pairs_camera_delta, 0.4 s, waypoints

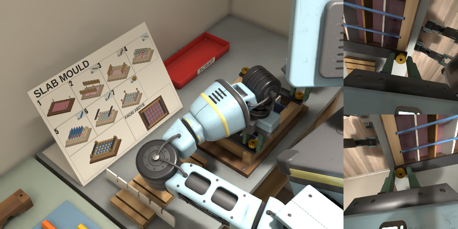R 387 -62 1303, 2 71 70, -76 -45 48, 33. L 220 77 1169, 3 71 70, 74 45 -49, 33. Base. Camera 971, -2 -71 -70

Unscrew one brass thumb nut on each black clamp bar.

R: position x=+0 y=+0 z=+1 rotation rx=+0.1 ry=+2.9 rz=+2.8 | L: position x=+0 y=+0 z=+1 rotation rx=+0.2 ry=+3.1 rz=+3.1 | base forward=+0 left=+0 turn_left=+0.0
